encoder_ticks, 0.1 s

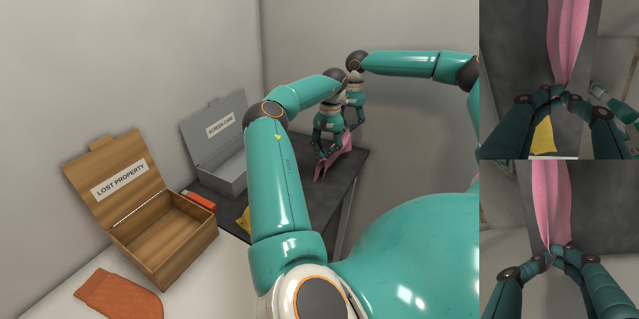R joints 132 78 -96 81 109 -88 2, 588 -329 917, 1 1 -100, 89 45 1, 0, tips 0 -16 144, 12 -4 145, -12 -4 145. L joints 143 16 -91 60 -64 86 -82, 499 -154 918, 1 1 -100, -90 -45 -1, 0, tips 0 10 145, 12 -1 146, -12 -1 146. Torso joints 343. Base. Camera -17 327 1392, 77 -28 -57, -41 -91 -11
3551,2936,956,2972,3283,1043,2076,0,0,-16,144,12,-4,145,-12,-4,145,3677,2227,1014,2729,1318,3032,1121,0,0,10,145,12,-1,146,-12,-1,146,343,0,0,2048

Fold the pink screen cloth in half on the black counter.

3568,2967,966,3012,3285,1014,2081,0,0,-6,140,12,-10,141,-12,-12,140,3699,2230,1028,2759,1331,3040,1163,0,0,-4,139,12,8,141,-12,9,141,343,0,0,2048
